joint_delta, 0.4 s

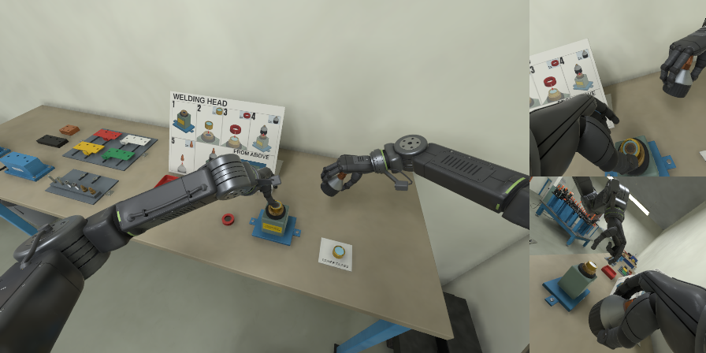R joints 71 62 -85 80 146 -55 -86, 539 -252 143, 10 39 -92, 24 88 40, 45, tips 13 8 105, 20 66 105, 6 66 106, -9 36 47, -18 35 42. L joints 61 22 -71 107 40 -69 77, 506 -75 158, -8 -41 -91, -98 18 0, 34, tips 13 -7 105, 13 -71 105, 5 -36 62, -8 -34 55, -18 -33 50. Torso joints 791. Base. Head -6 45. Camera 135 -11 604, 70 -7 -71, -11 -99 0

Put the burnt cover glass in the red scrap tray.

R500501500501500500500485t501523496i499489499m500490498r500500500l500500500 L481499491488488528489501t500500500i500500500m500500500r500500500l500500499 B500500500
